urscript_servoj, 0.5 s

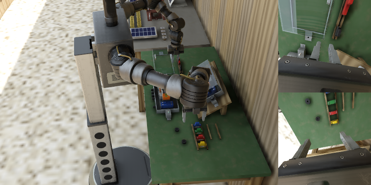R joints 101 54 -118 128 -71 -6 -102, 397 -349 227, 0 0 -100, 99 -12 0, 89. L joints 88 43 -121 99 -58 -6 47, 485 343 120, 0 -1 -100, 99 -13 0, 24. Torso joints 922. Base. Camera -2 -1370 1329, 9 76 -65, 98 -17 -5
servoj([1.7703, 0.9508, -2.0617, 2.2312, -1.2386, -0.1056, -1.7835]) # right
rq_move(48) # right
servoj([1.5387, 0.7500, -2.1169, 1.7281, -1.0089, -0.1021, 0.8249]) # left
rq_move(199) # left
set_torso([0.922])
set_base([0.000, 0.000, 0.0000])

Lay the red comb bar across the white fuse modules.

servoj([1.7727, 0.9516, -2.0610, 2.2308, -1.2401, -0.1024, -1.7844]) # right
servoj([1.5106, 0.7830, -2.1722, 1.2830, -0.9356, 0.1311, 0.4280]) # left
set_torso([0.921])
set_base([0.000, 0.000, 0.0003])
